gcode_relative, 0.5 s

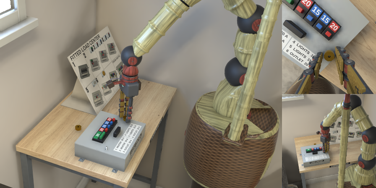R 414 254 96, 0 0 -100, 76 -65 0, 32. Camera -97 1357 975, 32 -78 -53, -90 -43 10

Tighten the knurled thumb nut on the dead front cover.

G91 G1 X0.5 Y-0.5 Z5.8 A0.0 B0.0 C59.8 S32.4
